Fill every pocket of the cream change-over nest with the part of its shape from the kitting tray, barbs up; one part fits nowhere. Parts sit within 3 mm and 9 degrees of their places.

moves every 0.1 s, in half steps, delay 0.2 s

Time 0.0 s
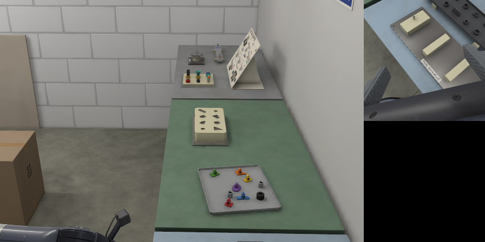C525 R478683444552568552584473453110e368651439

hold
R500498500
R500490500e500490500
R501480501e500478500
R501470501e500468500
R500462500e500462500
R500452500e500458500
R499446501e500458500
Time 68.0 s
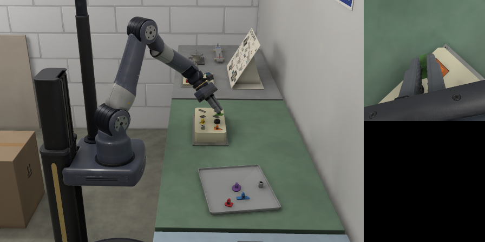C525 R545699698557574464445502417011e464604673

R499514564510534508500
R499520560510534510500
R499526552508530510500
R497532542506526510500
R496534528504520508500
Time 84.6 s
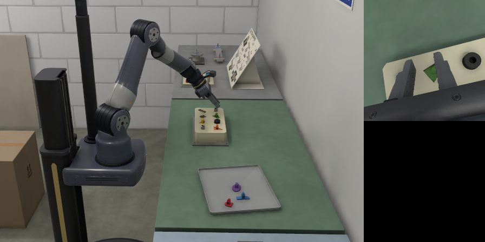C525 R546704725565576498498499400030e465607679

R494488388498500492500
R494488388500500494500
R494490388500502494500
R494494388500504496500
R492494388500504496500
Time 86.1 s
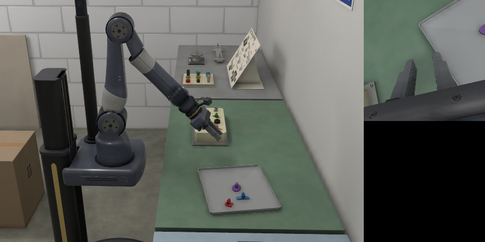C525 R539700633571569486480501402027e446593642

R496510396502516504500
R496512400502514506500
R496516400502512508500
R496520394502514510500
R496524392502512512500
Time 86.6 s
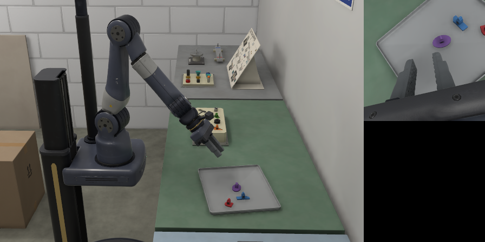C525 R538703604565573479467502406027e450594635

R498530392502510514500
R498538404502508514500
R499544418504504514500
R499540442504502512500
R501530464502502508500
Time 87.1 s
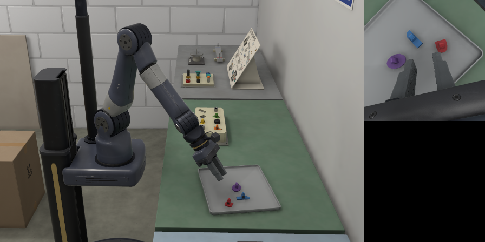C525 R537711576554581476459501409027e460598622

R502516484500500504500
R500506496
R498500500
hold
hold
hold
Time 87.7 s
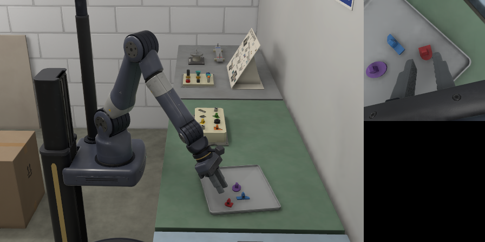C525 R537717568549584477458500409027e466603615

hold
R498500504
hold
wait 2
R508506496
R516516492
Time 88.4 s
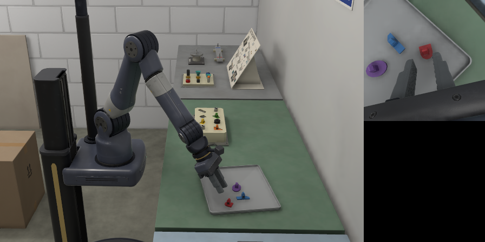C525 R537717569549584477458500409027e466602615

R524528490
R528534488
R522534490
R512528496
R504518500
